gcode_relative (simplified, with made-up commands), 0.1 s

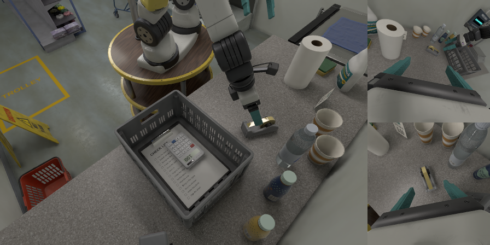R 566 -334 142, 35 23 -91, 54 -84 0, 90. L 457 28 266, 45 -70 -56, -67 -67 30, 110. Camera 569 -800 677, -29 49 -82, 89 45 -4

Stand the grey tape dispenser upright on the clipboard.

T1 G91 G1 X5.0 Y4.6 Z-9.8 A0.2 B-0.2 C2.1 S90.3
